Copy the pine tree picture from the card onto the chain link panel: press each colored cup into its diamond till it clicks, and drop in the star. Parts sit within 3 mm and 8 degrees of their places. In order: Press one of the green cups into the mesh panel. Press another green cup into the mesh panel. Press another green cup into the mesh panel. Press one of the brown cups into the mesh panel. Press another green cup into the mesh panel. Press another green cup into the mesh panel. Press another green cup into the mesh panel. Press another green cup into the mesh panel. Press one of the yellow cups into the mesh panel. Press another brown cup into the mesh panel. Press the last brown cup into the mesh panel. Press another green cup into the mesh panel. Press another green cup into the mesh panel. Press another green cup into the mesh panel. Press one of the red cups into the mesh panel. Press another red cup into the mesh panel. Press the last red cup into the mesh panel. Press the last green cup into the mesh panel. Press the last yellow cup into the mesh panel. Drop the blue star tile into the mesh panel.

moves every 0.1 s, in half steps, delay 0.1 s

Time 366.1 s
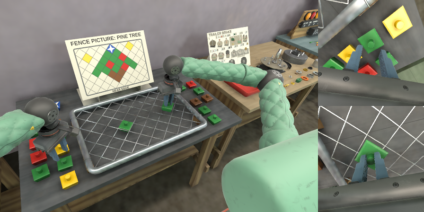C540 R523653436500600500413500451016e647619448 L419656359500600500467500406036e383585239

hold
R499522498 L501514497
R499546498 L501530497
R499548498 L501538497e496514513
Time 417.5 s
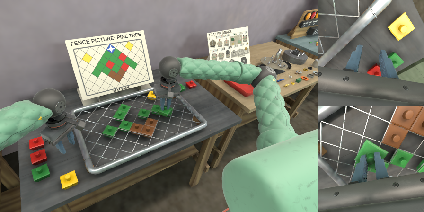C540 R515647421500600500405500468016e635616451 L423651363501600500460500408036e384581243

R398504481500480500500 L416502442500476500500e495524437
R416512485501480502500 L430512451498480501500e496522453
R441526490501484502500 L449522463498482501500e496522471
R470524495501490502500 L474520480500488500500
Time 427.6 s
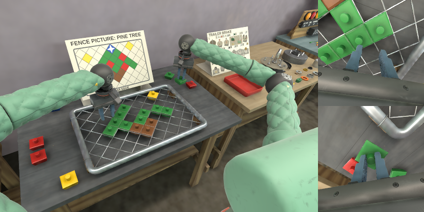C540 R543650496500600500400500509017e656619445 L451652408500600500419500441036e397580293

R416490429500476500500 L401498461500474500500e474514450
R415496427500476500500 L402498463500474500500e477514451
R417498426500476500500 L402498463500476500500e481514454
R416496424500476500500 L401496461500474500500e481514456
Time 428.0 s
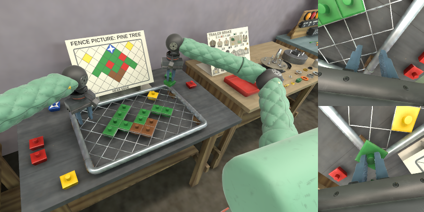C540 R527647483500600500400500493016e644618449 L432652401500600500431500428036e391581279

R415496423500476500500 L400496459500474500500e482516457
R416496424500476500500 L400498459501474502500e484516461
R414496425498474501500 L399498462501474502500e486518464
R414498425498474501500 L401498461500474500500e489516470
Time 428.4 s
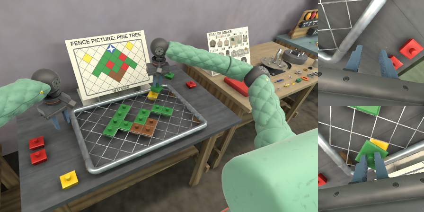C540 R506647465500600500404501473016e629617453 L407652392501600500448501414036e387582267

R417502426500476500500 L404502462498474501500
R428512436500480500500 L415510467499478503500
R448524452501482502500 L438522476501482502500
R473524474499488503500 L465522484500486500500
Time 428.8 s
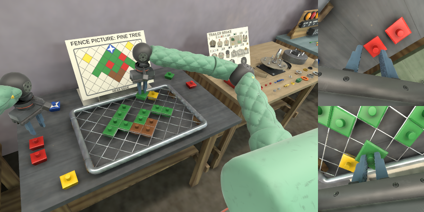C540 R488649450501600500410501456016e612617455 L386653384500600500465500406036e384585258

R493510490
hold
L504496498
hold
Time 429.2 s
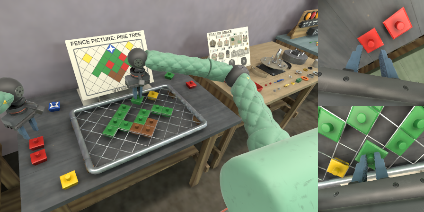C540 R484652446500600500413500451016e609618456 L381656383500600500471500404036e383587256

hold
hold
R501498502 L503498501
R501500502
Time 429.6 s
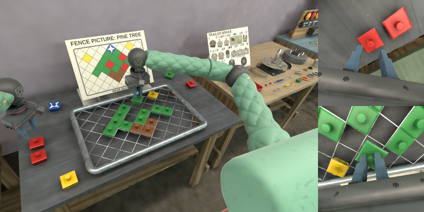C540 R484652446500600500413500451016e609619456 L381656382500600500471500404036e383587256

hold
hold
hold
R501522497 L501514497
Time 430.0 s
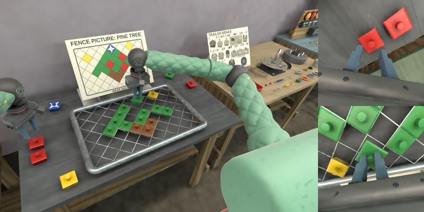C540 R484653447500600500413500451016e609619456 L382656383500600500471500404036e383587256

R501546497e494520501 L503530496
R501548497500498500500 L503538496
R501536497 L501536497e498518517
R501530497 L501528497
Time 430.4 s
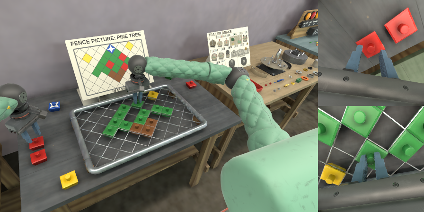C540 R484661447500600500413500450016e609621456 L382662383500600500471500404036e383590257

R501526497 L502520499
R501512497 L500516500
R501496497 L500512500
R501492497 L500504500
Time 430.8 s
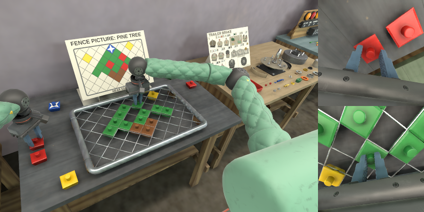C540 R484662447500600500413500450016e609622456 L382668383500600500471500404036e382591257

hold
hold
hold
hold
hold
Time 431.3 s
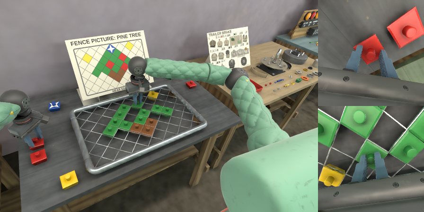C540 R484662447500600500413500450016e609623456 L382669383500600500471500404036e382592257

L502496495
hold
L501496497
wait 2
R501492497500500500520 L501498497500500500464
hold
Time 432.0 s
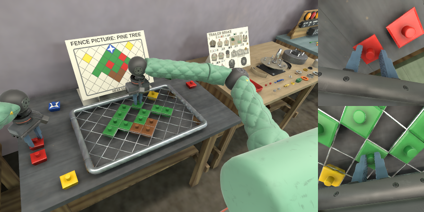C540 R484662447500600500413500450016e610622456 L382668382500600500471500404036e382591257

hold
hold
hold
hold
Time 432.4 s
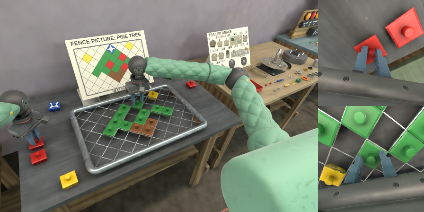C540 R484661447500600500413500450036e609622456 L382668382500600500471500404017e382592257

R501488497 L502484499
R501468497 L502460499
R516452510500506500500 L507432501501506502500
R543448532502516499500e528480497 L521410505500514500500e511468517
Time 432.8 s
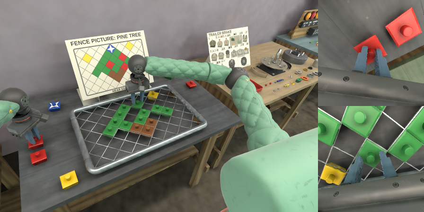C540 R484659447500600500413500450036e609621456 L382665383500600500471500404016e382590257

R566460549500522500500e549486495 L546414515500518500500e515466528
R578478559500524500500e562498493 L576438528500520500500e514478545
R580494562500524500500e563508492 L594470537500520500500e514488558
R580498562500522500500e562508490 L597488540500520500500e515490564
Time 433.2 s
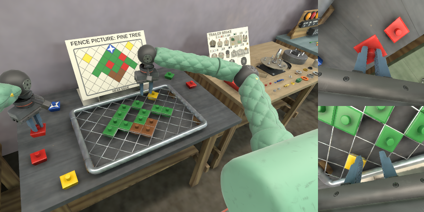C540 R497651456500600500407500463036e621618454 L392649386500600500459500409016e385583259

R582498563500524500500e562508488 L602498540500522500500e515498569
R581496561500524500500e559506488 L603498539500522500500e516500570
R580496558502524499500 L600496536501520497500e518500570
R580496558502524499500 L600496536501520497500e521500570
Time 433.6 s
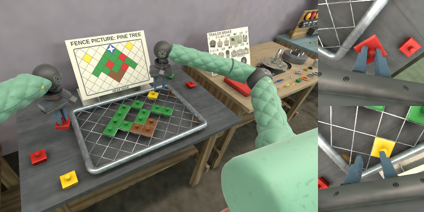C540 R514651470499600499402499480036e637619451 L413648395499600500445499416016e389580271

R578496559500522500500 L598498537500520500500e524500573
R580496562500522500500 L601498538500520500500e529498577
R580496562502524499500 L601498538500520500500
R579496561502524499500 L601498538502520499500
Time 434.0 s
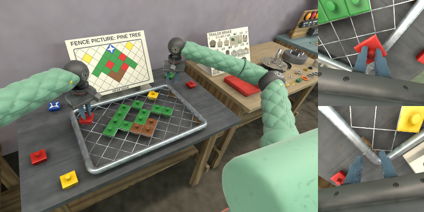C540 R532651484499600500400499498036e651620447 L435648404500600500433500426016e394577285

R580496560500524500500 L603498537502522499500e535506581
R580494560500524500500 L601496538500522500500e541504583
R580496560502524499500 L601498538500520500500e545504583
R579502561502524499500 L600504536502520499500e547508582
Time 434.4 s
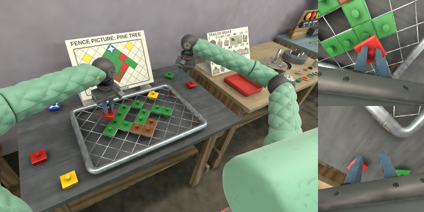C540 R549651498499600499401500516036e661620442 L458648413500600500422499437016e401576300

R567508551500520500500 L584512531502518499500e539516572
R548518536500516500500 L560524521499516498500e528524558
R525520518502512499500 L532524510499510498500
R510510506 L512512501502504499500
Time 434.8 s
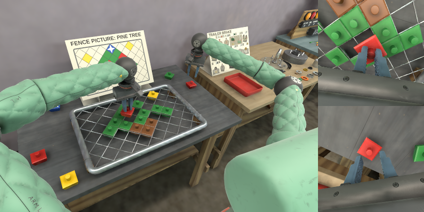C540 R563653509499600499405499530036e667621439 L475650419500600500415500447016e409577313

hold
hold
hold
L500498500
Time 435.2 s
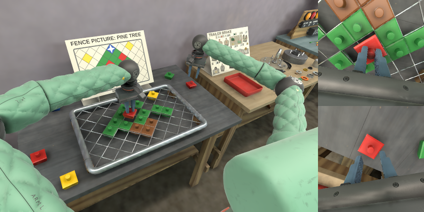C540 R565656510500600500406500534036e668622439 L477653420500600500413500450016e410578314

hold
R498496496 L497500499
L497498499
hold
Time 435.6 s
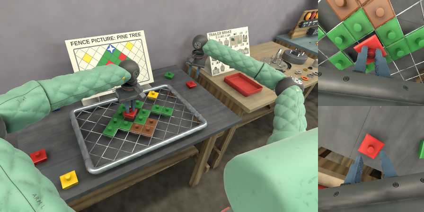C540 R565656511500600500406500534036e668622439 L477653421500600500413500450016e410579314

hold
hold
R501512497 L501524497
R501528497 L501548497
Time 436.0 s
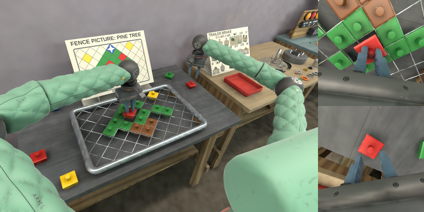C540 R565656510500600500406500534036e668622439 L477654421500600500413500450016e410579314

R501536497500498500500 L501548497500498500500
R500534496 L499534498
R500528496 L500528496
R500520496 L500526496e507518517
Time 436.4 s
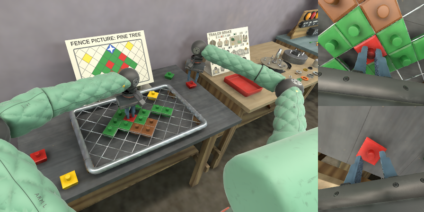C540 R565665510500600500406500533036e669623438 L477663421500600500414500449016e409584316

R499514498 L501512497
R500510500 L501496497
R499504498 L501492497
hold
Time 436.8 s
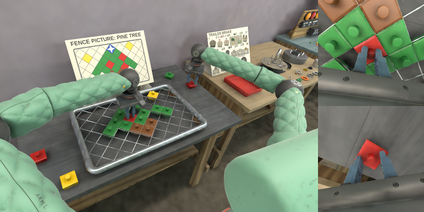C540 R565669510500600500406500533036e669625438 L477663421500600500414500449016e409583316

R500492496
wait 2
R501496497
hold
R503494496
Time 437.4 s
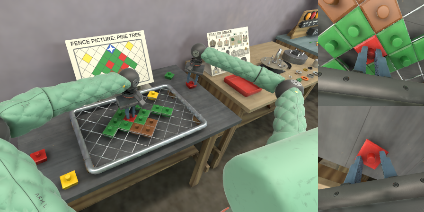C540 R565668510500600500406500533036e669625438 L477663421500600500414500449016e409583316

hold
hold
hold
R501496497500500500464 L501492497500500500520
hold
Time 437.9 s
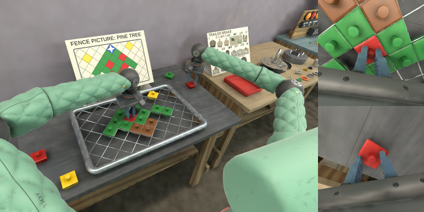C540 R566668510500600500406500533036e670625438 L477663421500600500414500449016e409583316

hold
hold
R498498496
hold
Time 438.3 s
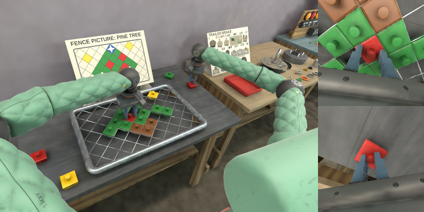C540 R566668510500600500406500533016e670625438 L477662421500600500414500450036e409583316

R499484498 L498488496
R499462498e484490508 L498468496e506506511
R496434493500494500500e480484510 L485454488500496500500e497488490
R488412486500484500500e475482513 L457448468500486500500e485478467
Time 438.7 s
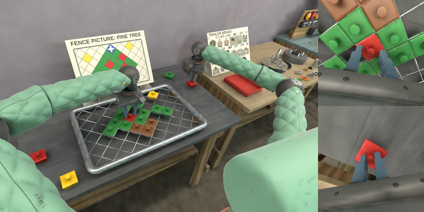C540 R566665510500600500406500533016e669623438 L477659421500600500414500449036e409582315

R472416467502480499500 L433458454500480500500e471486448
R448436448502478499500 L420478445502478499500e463498438
R435464435499476498500 L417494444500476500500e462508439
R430484430497476499500 L416498447500476500500e464508440
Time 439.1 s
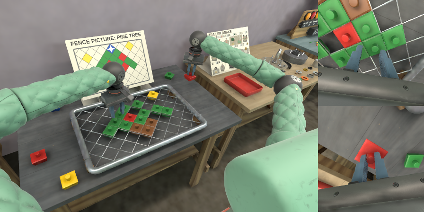C540 R559649504500600501402500519016e666620440 L464652412500600500421500439036e402577302

R427494429498478501500 L415498445500478500500e465510437
R428498427500478500500 L416496442500478500500e469510435
R428496427500478500500 L419496443500478500500e472510438
R427494425498476501500 L414496443498476501500e474510437
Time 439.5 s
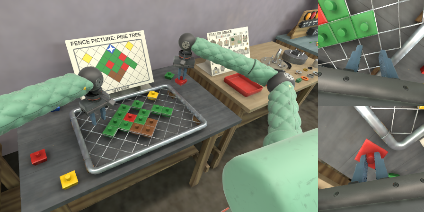C540 R542647487501600500400501500016e659619443 L443652399500600501435501424036e394578286

R427496425498476501500 L414498443498478501500e475512439
R428498427500478500500 L417498444500478500500e477514438
R427496425500478500500 L416496442500478500500e479516439
R428496427500476500500 L417496444500478500500e483516441
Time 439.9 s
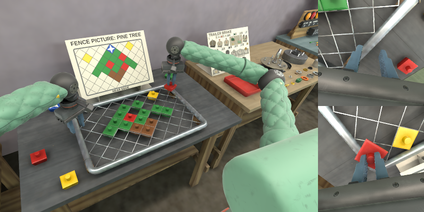C540 R527647473501600500401501484016e648618448 L427652389500600500447500415036e388579268

R426496426501476502500 L414496443500476500500e485516440
R428496427499478503500 L416498442500476500500e487516444
R428498427498478501500 L416500442498478501500e488518446
R428504427500476500500 L417502444499478503500e489520449
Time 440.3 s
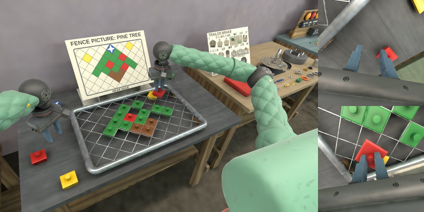C540 R509647455500600500406500465016e635617452 L406652375501600500464501407036e385581252

R437514436500478500500 L428512452501478502500e491522462
R455524453500482500500 L448522464500482500500e493522477
R476522476500490500500 L471520479500490500500e495516496
R493512490
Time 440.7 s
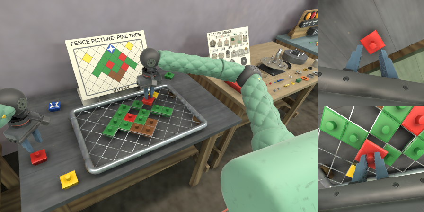C540 R497651444500600500412501452016e622617454 L392656366501600500478500402036e383585241

hold
hold
L502498499
R501498497500498500500
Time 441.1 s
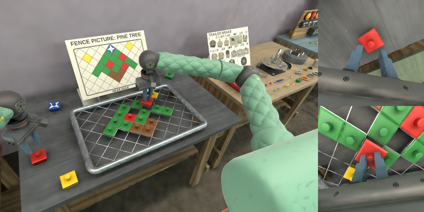C540 R497652443500600500413500451016e621618454 L391656366500600500479500402036e383585240

hold
hold
R502496499
hold
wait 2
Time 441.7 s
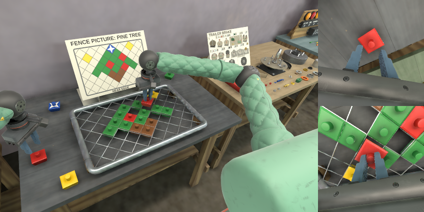C540 R497652443500600500413500450016e621618454 L391656366500600500479500402036e383585240

R500524500 L501514497500498500500
R500548500 L503530496
R502550499 L502538499
R502538499 L502536499
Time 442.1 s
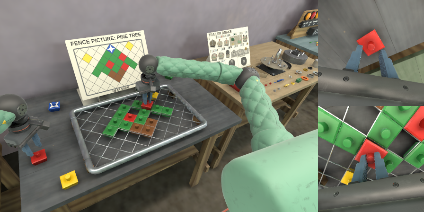C540 R497658443500600500413500450016e621621454 L391660366500600500480500402036e382587240

R501530497 L503530496
R501524497 L503522496
R500510496 L502516499
R501494497 L500510500
